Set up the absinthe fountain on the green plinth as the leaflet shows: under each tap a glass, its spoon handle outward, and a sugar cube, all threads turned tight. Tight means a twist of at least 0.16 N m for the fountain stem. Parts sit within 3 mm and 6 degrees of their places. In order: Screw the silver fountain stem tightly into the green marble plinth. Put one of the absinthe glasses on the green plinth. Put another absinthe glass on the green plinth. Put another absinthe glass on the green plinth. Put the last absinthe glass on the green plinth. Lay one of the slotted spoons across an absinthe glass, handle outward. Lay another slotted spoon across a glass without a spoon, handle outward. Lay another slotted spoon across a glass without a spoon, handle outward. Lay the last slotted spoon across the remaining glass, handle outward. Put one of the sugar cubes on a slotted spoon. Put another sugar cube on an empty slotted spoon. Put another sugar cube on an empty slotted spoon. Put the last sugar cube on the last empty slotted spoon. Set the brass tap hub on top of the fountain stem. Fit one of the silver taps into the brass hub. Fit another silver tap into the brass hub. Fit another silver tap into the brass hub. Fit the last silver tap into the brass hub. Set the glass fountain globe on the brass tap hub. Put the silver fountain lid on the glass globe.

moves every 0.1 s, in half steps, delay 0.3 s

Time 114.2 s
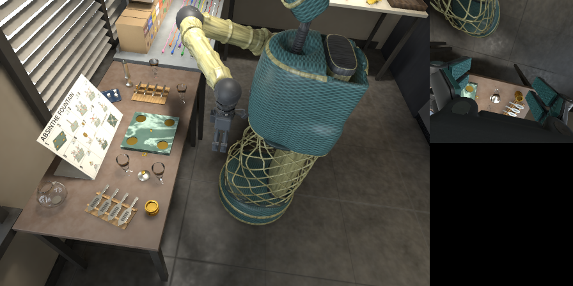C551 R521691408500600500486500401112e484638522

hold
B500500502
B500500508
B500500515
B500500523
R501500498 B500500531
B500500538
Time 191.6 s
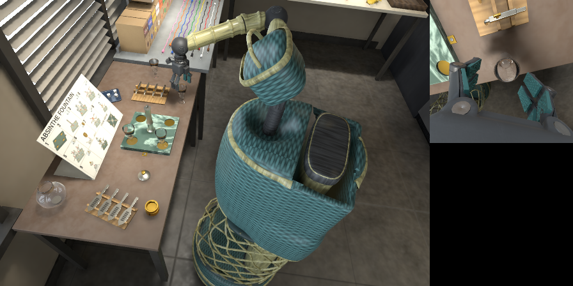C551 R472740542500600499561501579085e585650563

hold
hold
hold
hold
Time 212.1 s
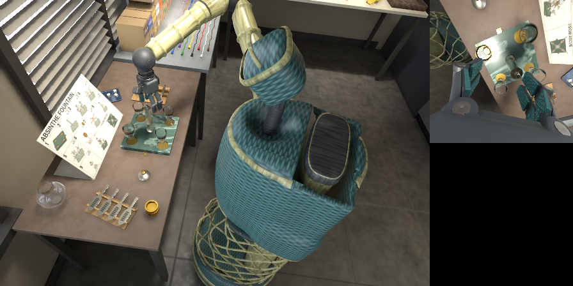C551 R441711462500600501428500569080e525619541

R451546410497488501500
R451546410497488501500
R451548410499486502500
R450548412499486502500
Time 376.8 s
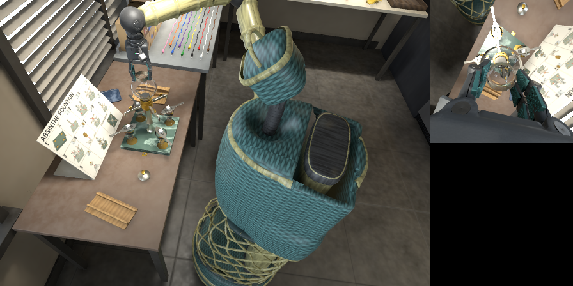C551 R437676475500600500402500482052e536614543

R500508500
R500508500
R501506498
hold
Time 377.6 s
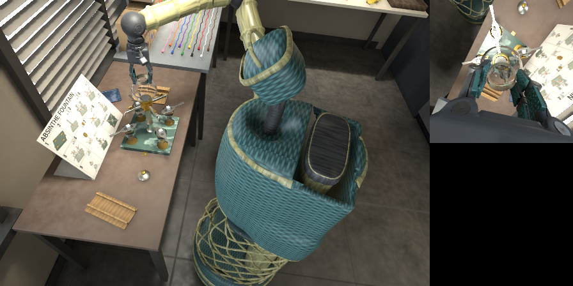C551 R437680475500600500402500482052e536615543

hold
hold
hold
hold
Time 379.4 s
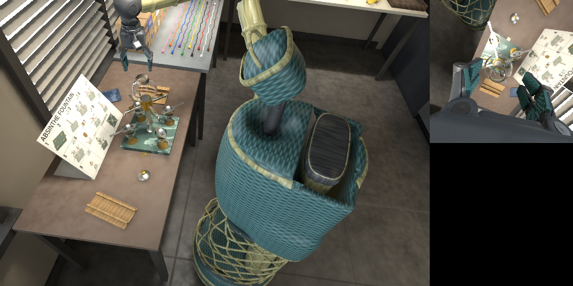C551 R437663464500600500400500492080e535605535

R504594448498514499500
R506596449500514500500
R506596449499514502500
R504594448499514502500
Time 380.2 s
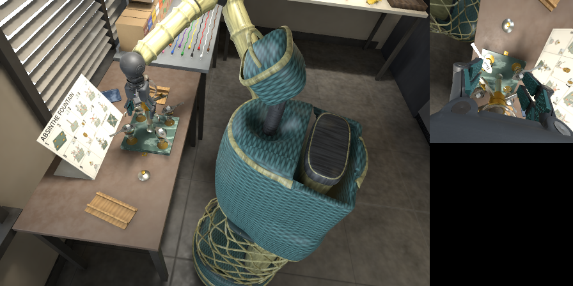C551 R439704442500600501401500513080e514607526

R505594451499514502500
R504594448499514502500
R504592448500514500500
R504592453500512500500
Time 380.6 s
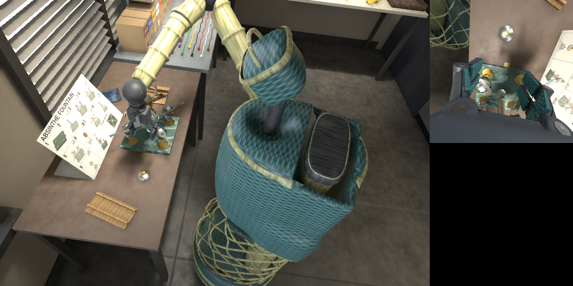C551 R440725431501600500403500523080e500611518

R504584466499508502500
R502572479499506502500
R502552492
R501534498
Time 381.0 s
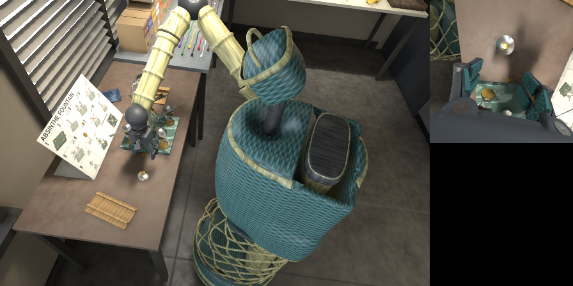C551 R441745421501600501405500531080e485616507

R500516500
hold
hold
hold
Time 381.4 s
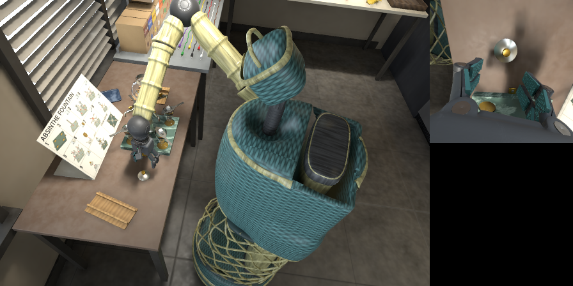C551 R441753420500600500406500533080e480620505

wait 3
R495508484500500500460
R490518470500500500460
R489530468500500500462e469512464
R493534474500500500500
R497530485
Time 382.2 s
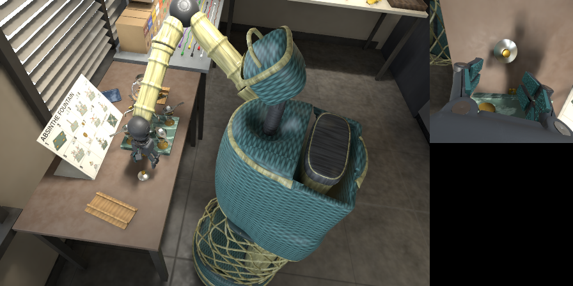C551 R440755418500600500405500533064e477621502

R498522495
R500512500
hold
hold
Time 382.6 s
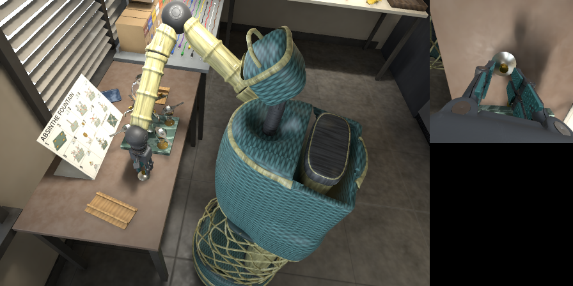C551 R439761413500600500405500533036e472625497

hold
hold
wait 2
R498498499500500500478
hold
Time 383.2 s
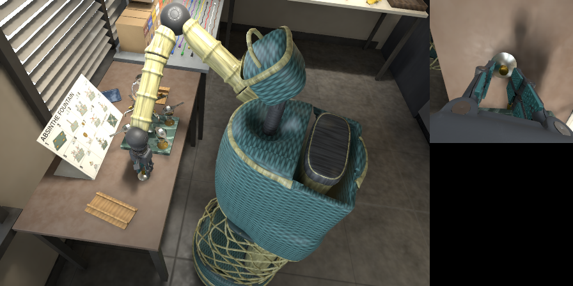C551 R439762413500600500405500533036e472625497

R500500500
hold
hold
hold
R501500498500500500495
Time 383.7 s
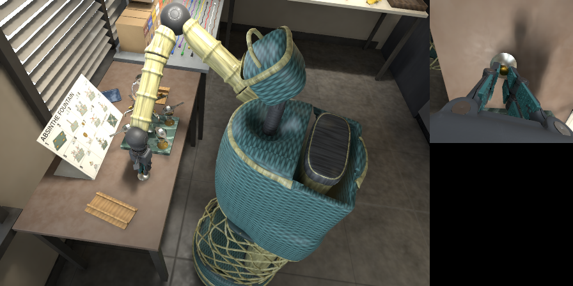C551 R439762413500600500405500533017e472625497

hold
hold
R500500500
hold
R500486500
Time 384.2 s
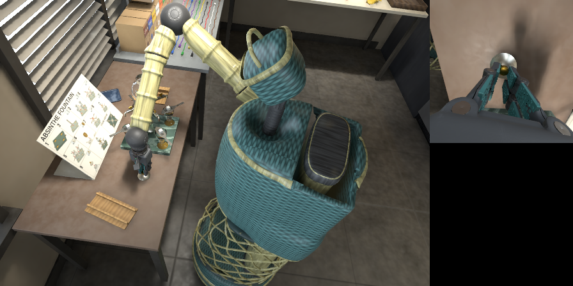C551 R439762413500600500405500533017e472625497

R500460500
R500430504
R501404512
R502394523
R501396534
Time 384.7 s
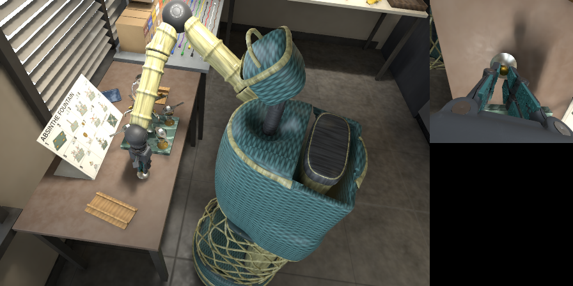C551 R439754414500600500405500533017e476620499

R499398542
R497400550
R497402555
R499404555
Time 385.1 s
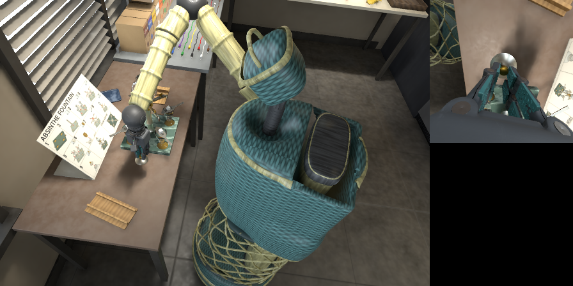C551 R439731421500600500405500533017e491611509

R499404555
R499404555
R498404557
R498404557
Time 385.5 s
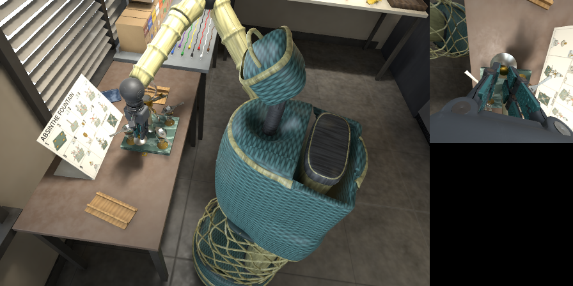C551 R439710433500600500405500533017e507606520

R499404555
R497404555
R497404555
R499404555
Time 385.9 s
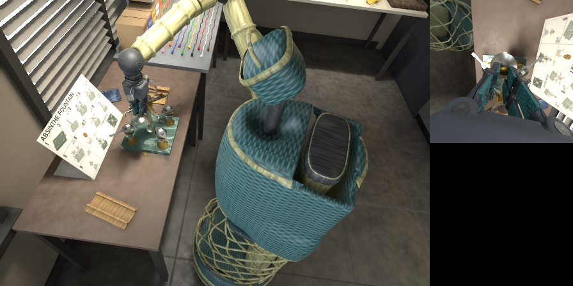C551 R439689445500600500405500533017e522603527

R498406557
R496404556
R497404555
R497404555
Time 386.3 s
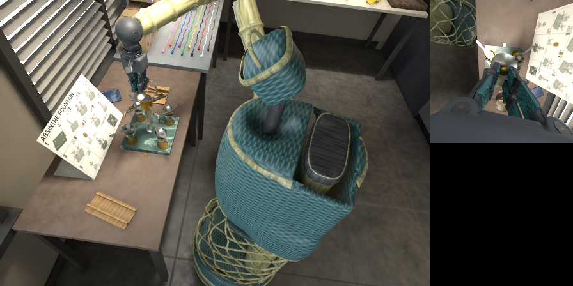C551 R438668457500600500405500533017e533601531

R497414559
R497432568
R496480561
R497550537
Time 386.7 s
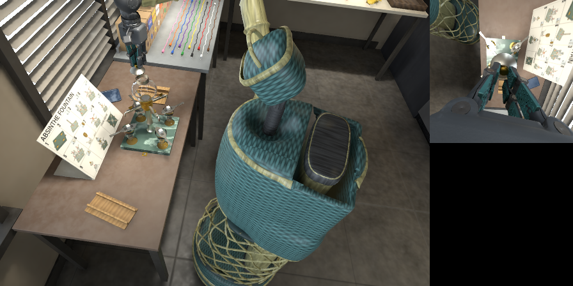C551 R438648470500600500405500533017e541600533

R498592513
R499594502
R500570500
R501546498
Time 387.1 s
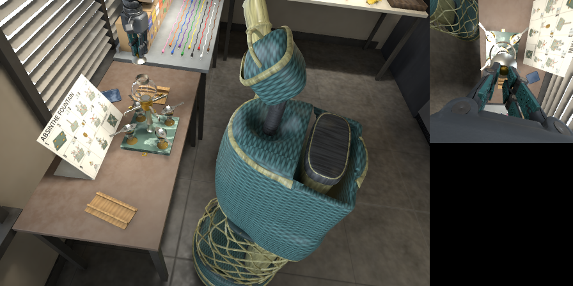C551 R438655479500600500405500533017e543604537

R499524497
R501510498
hold
hold
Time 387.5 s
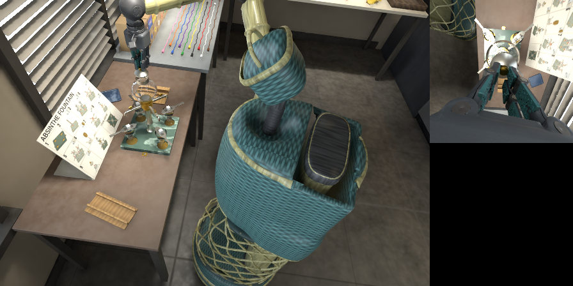C551 R438666479500600500405500533017e542608539

hold
hold
hold
hold
R498500499
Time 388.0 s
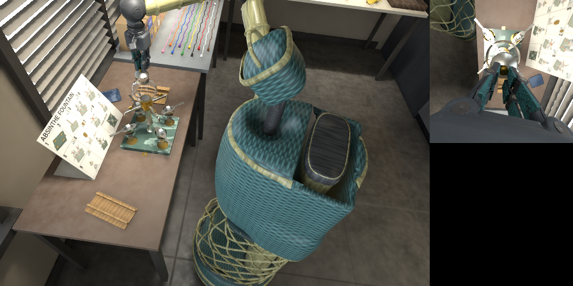C551 R438666479500600500405500533017e542608540

R498504499
R498506499
R501508498
R501508498
R500508500
R500510500
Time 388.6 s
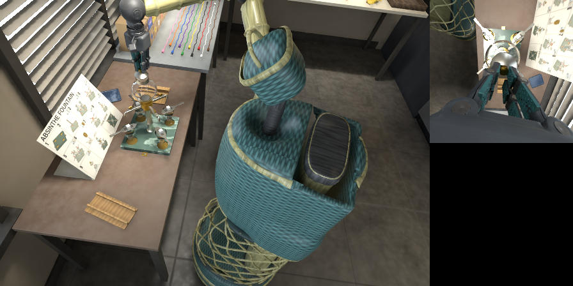C551 R438668479500600500405500533017e541608540

R501510498
R501508498
R500508500
R500506500
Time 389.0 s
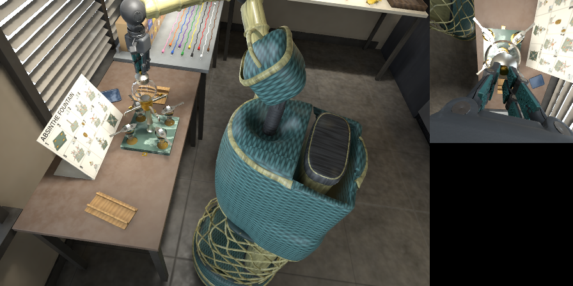C551 R438670479500600500405500533017e541609540

hold
hold
R499502497500498500519
hold
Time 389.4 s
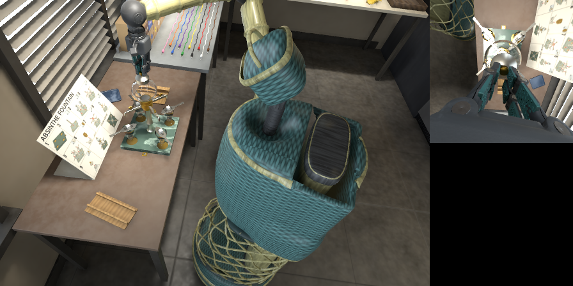C551 R438671479500600500405500533017e541609540

R500500500
R500498500
hold
hold
R503480499500500500540
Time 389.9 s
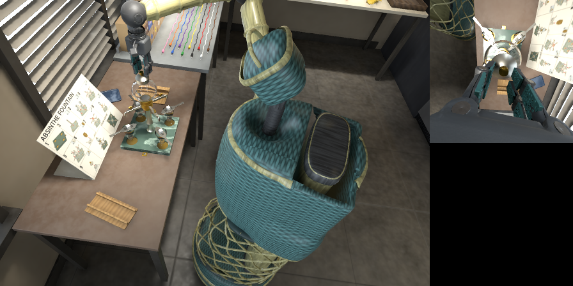C551 R438671479500600500405500532036e541609541

R509458500500500500540
R532446503500500500540
R558450505501500498540
R580468509500500500538
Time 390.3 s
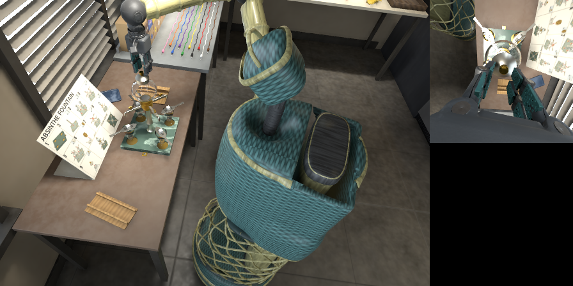C551 R439667479500600500405500532050e543608540

R590490512
R594500514
R588500511
R577500508
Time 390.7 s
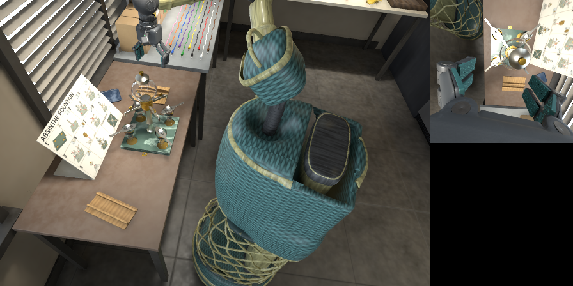C551 R455660481500600500405500532112e557609544

R562500507
R543500504
R528500503
R513500500
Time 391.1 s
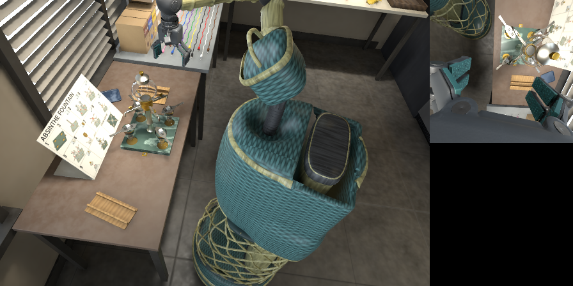C551 R471660483499600500405499532112e571615549

hold
hold
hold
hold
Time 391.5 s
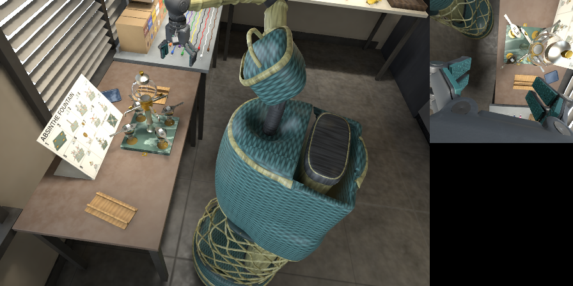C551 R475660483500600500405500532112e574617550

hold
hold
hold
hold
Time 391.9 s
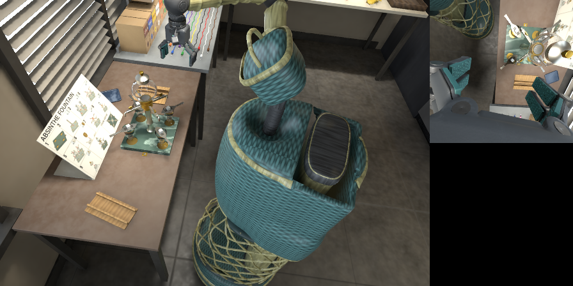C551 R475660483500600500405500532112e574617550

hold
hold
hold
hold
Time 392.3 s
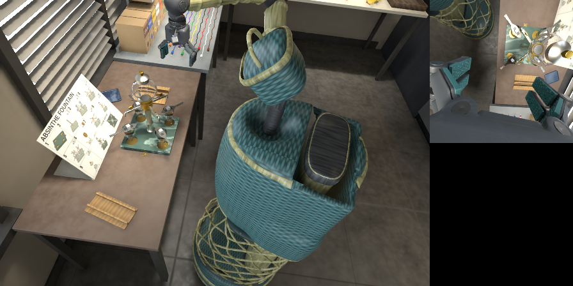C551 R475660483500600500405500532112e574617550

done
